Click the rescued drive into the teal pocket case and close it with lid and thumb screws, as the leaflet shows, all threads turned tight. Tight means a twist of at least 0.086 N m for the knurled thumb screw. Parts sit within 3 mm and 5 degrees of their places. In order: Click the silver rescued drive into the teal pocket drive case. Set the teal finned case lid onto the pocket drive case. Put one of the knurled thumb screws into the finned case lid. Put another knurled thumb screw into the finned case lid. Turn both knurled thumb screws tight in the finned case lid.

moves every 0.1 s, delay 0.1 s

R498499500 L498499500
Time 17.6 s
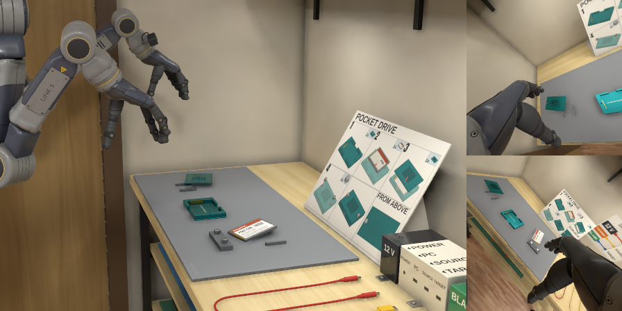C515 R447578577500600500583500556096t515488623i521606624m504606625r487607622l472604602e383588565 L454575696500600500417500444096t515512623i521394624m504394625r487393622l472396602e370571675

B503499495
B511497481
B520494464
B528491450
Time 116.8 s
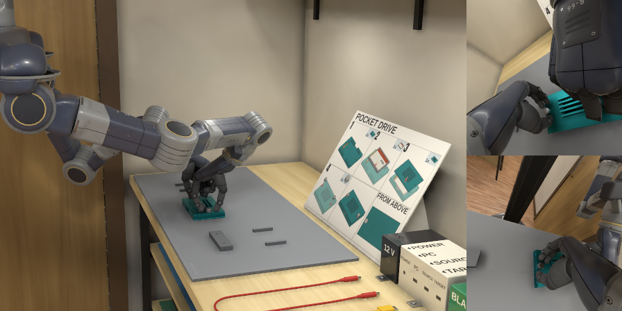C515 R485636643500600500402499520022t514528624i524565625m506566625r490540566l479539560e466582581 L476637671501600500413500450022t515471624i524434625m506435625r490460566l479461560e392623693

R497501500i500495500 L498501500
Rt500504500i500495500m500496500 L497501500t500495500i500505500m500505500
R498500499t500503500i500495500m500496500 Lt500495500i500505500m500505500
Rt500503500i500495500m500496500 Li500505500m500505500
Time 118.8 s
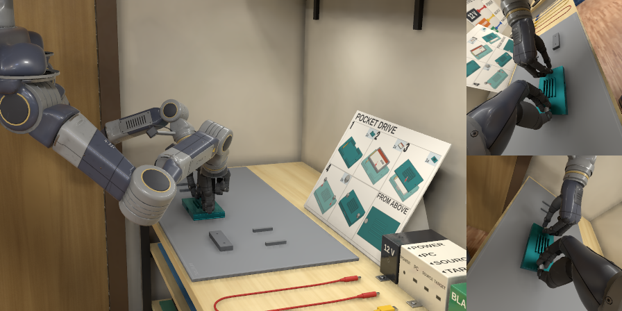C515 R484637643500600500515500599005t513533624i524552625m506554624r490540559l479540553e456600546 L475637672500600500446500584005t516463624i524442626m506444625r490459557l478459552e394611712

R499500499500548500500t505512497l500501498 L500501499500548500500
R499500499500548499500i498493498m500495498r499501498 L500501499500548500500t499487496r500499499l500499499
R499501500500551499500 L499501499500551500500
R499501500500556500500 L499501499500556501500e549464485
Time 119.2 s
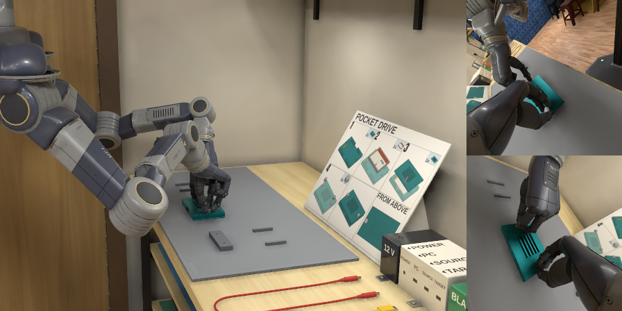C515 R484637642500600500571500571005t514533624i524553626m506554625r490542557l478540552e453605547 L476637672500600500507500600005t516463625i524442626m506444625r490458556l478458551e406602712

R499500500500545500500r500502499l500501499 L500501499500545501500
R498500501499522499500 L500500499500522500500
R498500501499506499500
Lt499487495i498507497r500499500
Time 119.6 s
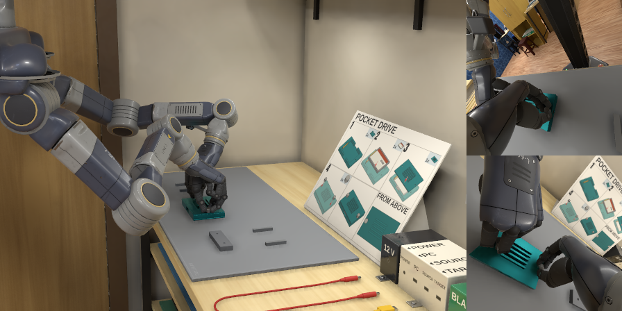C515 R485637642500600500596500527005t513533624i524552626m506553625r490543555l478542551e452609560 L476637671500600500555500583005t516463625i524442626m506444625r490458556l478458551e421591707

L499500499500500500500
Rt503506498i499496498m500498499 Lt500493498i499504499m500502499
R498499500t501500500i500500501m500499500 Lt500500501i501500500m500501500r500501500
Rt500499500i500502500m500502500 L499499499t500502500i500498500m500498500
Rt500497500i500503500m500503500 Lt500502500i500497500m500497500
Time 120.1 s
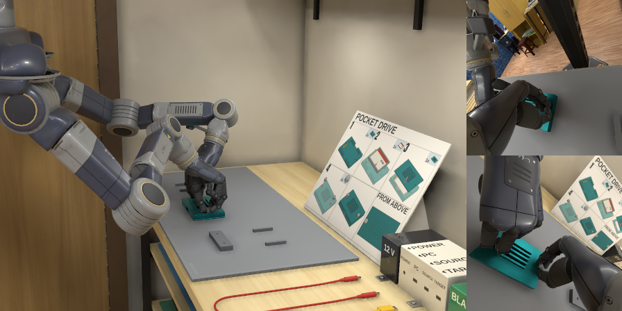C515 R485636642500600500596500527007t513532624i525553627m506554625r490543555l478542551e452609560 L476637671500600500555500583007t516465625i524442626m506443625r490458556l478458551e421591707

R499500501500487500500t500496500i500504499m500504499e502496489 L499500500500487500500t500503499i500496500m500496500
R499500500500463501500t501493500i501515500m500510500r500499502l500499501 L498500500500463500500t500507499i500493500m500492500r500501502l500501501
R498500498500449501500t501496500i501516498m500509500r500496504l501498505 L498500499500449500500t499507499i500493500m500494500r500501506l501502505e459529517
R499500498501448500500t501500500i500516498r500499505l500499504 L498499499500449500500t499505500i500493500l500502503
